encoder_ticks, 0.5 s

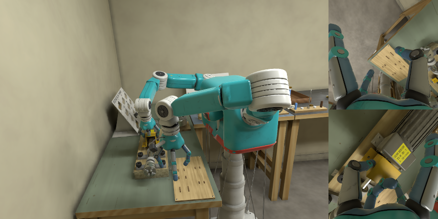R joints 101 24 -91 77 -75 95 79, 456 -76 123, -9 -31 -95, -99 16 4, 53, tips 0 -31 123, 96 0 108, 0 35 125, 17 0 79. L joints 123 82 -118 114 -65 74 36, 403 337 202, 0 0 -100, 99 -13 0, 70, tips 0 42 123, 96 0 109, 0 -41 123, -94 0 110. Torso joints 460. Base. Camera 501 958 634, -12 -93 -33, -98 16 -8
3200,2322,1013,2926,1189,3130,2950,53,0,-31,123,96,0,108,0,35,125,17,0,79,3447,2984,704,3351,1305,2886,2460,70,0,42,123,96,0,109,0,-41,123,-94,0,110,460,0,0,2048

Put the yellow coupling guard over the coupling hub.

3190,2317,1008,2925,1182,3121,2951,38,0,-20,119,97,0,107,0,19,121,17,0,79,3447,2984,704,3351,1305,2886,2460,70,0,42,123,96,0,109,0,-41,123,-97,0,108,460,0,0,2048
